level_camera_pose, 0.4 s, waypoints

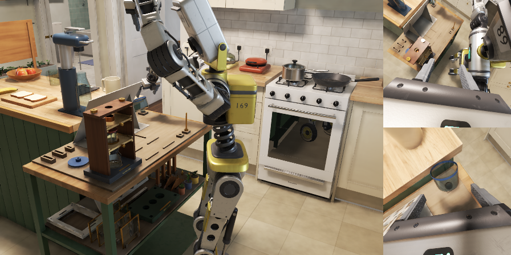R -273 645 2082, -34 84 42, 78 0 62, 110. L -150 148 1258, 7 82 57, 99 0 -13, 60. Base. Camera 804, 0 38 92, 100 -1 0
R432661770466584542578500562110 L462537565507582557599500487060 B500500500

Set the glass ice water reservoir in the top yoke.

R422683783464582545578500563110
